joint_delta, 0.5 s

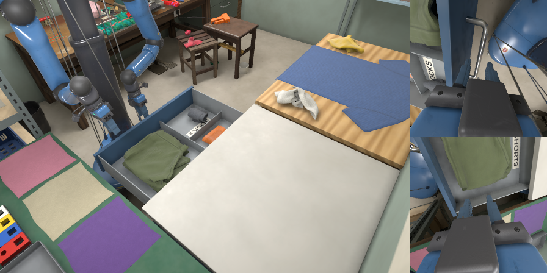R joints -16 5 123 9 -110 -88, 462 -68 267, 24 23 -94, 91 30 30, 36. L joints -48 -32 123 -12 -87 -21, 233 116 95, 21 8 -97, -91 -34 -22, 36. Torso joints 657. Base. Camera 1362 -109 1047, -61 32 -72, 50 87 -3

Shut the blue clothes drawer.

L509504476501523494500 B500500500
